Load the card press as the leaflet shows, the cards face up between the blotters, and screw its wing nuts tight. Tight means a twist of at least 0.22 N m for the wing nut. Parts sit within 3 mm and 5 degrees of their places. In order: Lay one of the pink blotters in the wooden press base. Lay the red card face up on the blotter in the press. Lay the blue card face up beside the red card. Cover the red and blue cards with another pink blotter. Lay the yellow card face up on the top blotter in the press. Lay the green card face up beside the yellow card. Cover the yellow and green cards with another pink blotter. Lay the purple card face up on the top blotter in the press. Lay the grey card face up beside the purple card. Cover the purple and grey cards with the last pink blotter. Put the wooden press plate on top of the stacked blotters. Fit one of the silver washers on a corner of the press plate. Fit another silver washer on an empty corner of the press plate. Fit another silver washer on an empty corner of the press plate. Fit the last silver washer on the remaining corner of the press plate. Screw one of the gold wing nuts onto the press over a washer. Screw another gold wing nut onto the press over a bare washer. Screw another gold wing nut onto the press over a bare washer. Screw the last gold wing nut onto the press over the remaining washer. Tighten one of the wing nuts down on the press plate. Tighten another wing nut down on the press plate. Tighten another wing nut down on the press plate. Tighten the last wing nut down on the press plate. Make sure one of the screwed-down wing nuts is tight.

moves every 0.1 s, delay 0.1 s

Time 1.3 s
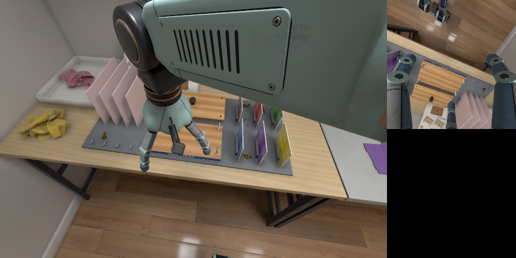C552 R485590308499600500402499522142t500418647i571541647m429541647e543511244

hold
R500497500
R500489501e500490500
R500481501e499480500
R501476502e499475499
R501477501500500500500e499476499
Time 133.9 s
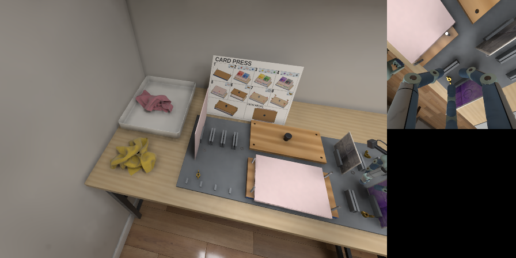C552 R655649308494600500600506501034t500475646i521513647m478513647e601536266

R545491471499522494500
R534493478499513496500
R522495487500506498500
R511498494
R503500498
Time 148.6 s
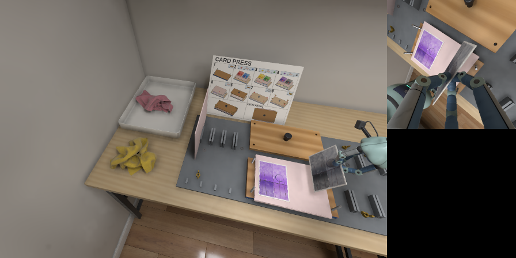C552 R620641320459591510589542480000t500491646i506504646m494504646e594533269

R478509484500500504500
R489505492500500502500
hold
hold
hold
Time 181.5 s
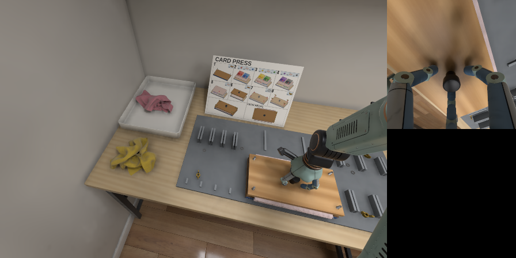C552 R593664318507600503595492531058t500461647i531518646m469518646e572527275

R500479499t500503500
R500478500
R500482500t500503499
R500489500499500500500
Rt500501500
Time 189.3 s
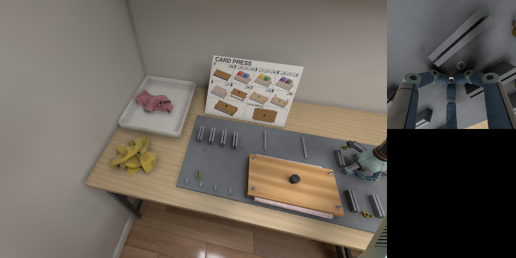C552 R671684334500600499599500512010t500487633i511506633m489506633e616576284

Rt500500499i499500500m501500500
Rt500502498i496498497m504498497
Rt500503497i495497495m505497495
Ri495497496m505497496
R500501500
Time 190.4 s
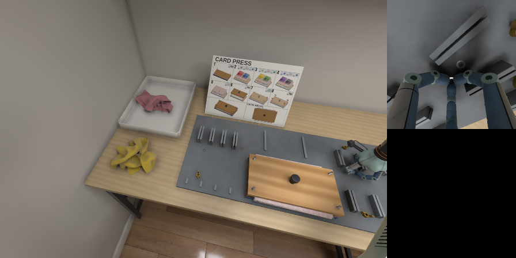C552 R671682334500600499599500512010t500487632i511506633m489506633e615575284

R482474496
R469472493
R456471491
R447472490
R444476489
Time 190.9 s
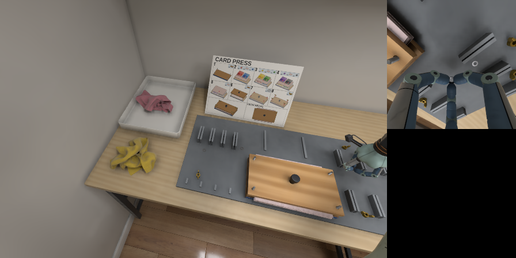C552 R652666330501600500599499512010t500487632i511506633m489506633e603551281

R447482489
R459488491
R474494495
R487498498
hold
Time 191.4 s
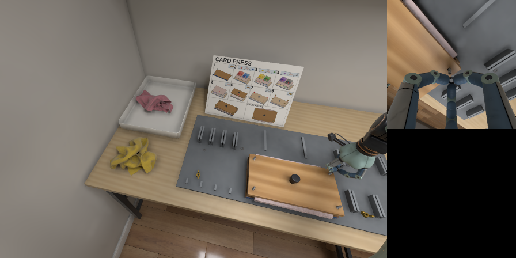C552 R634660326501600500599499512010t500487632i511506633m489506633e592539278

hold
hold
hold
R499502500
R499504500
R500505500
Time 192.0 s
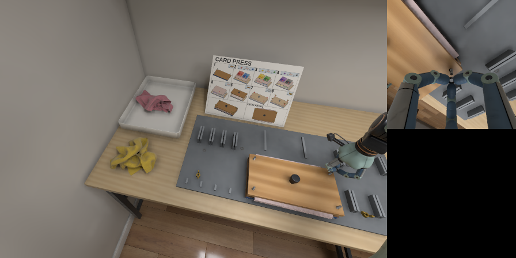C552 R633661326500600499599500512010t500487632i511506633m489506633e592539278

R500505500
R500506501
R500506501
R500505500
R500505500
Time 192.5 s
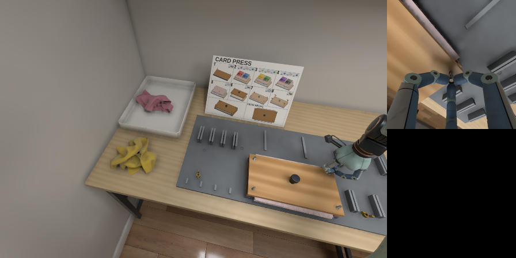C552 R633664326500600499599500512010t500487632i511506633m489506633e593540279

R500506500
R500506500
R500505500
R500506500
R500506500
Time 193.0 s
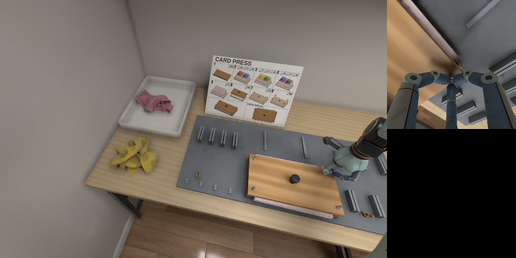C552 R633666326500600499599500512009t500487632i511506633m489506633e594542280

R500506500
R500505500
R500504500
hold
hold
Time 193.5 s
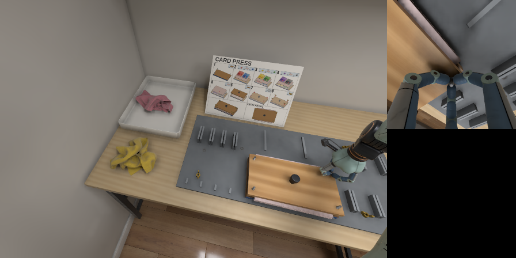C552 R633669326500600499599500512009t500487632i511506633m489506633e595544281

hold
Rt500501499i497499498m502498498
Rt500501500i499500500m501500500
Rt500498500i502501500m498501500
Rt500495500i504502500m496502500
Rt500493500i506503500m494504500
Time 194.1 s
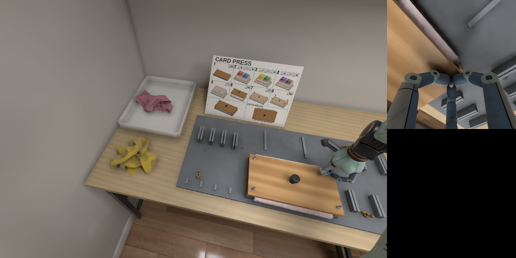C552 R633669326500600499599500512013t500485632i513507633m488507633e595543281

Rt500495500m495503500
Rt500498500m497502500
Ri501501500
R500496500
R500489500
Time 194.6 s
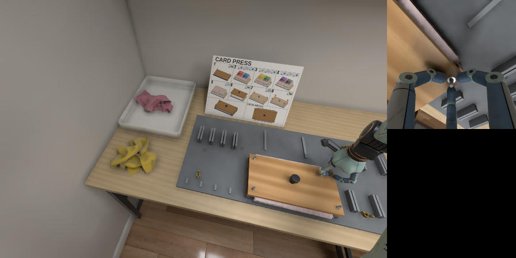C552 R633669326500600499599500512023t500481632i517509633m483510633e594543281

R500484500
R500482500
R500487500
R500494500
hold
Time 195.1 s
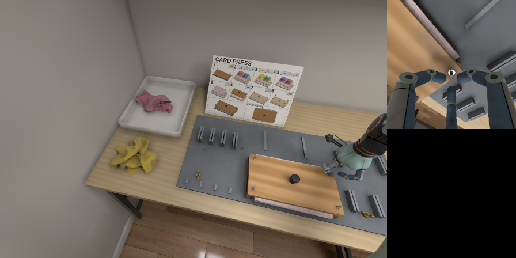C552 R633662326500600499599500512023t500481632i517509633m483510633e592539278

hold
R491499503
R480498506500499500500
R465498510500497500500
R453498514500497500500
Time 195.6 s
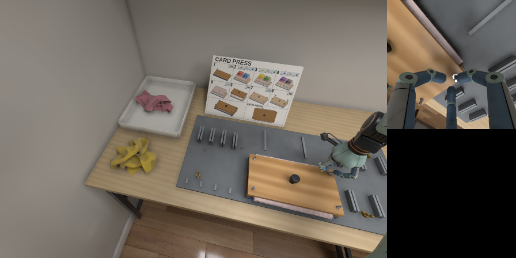C552 R625661328500600500599500514023t500481632i517510633m483510633e588537279

R444499517500496500500
R440500518501496500500
R440500518500496500500
R439499518500496501500
R439499518500496501500
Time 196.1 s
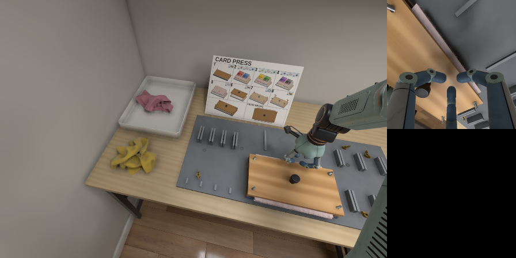C552 R593661337501600500598499522023t500481632i517510633m483510633e572534283

R440500518500496501500
R439501518500496501500
R440501518501496500500
R441503518501496500500
R441506518500496501500
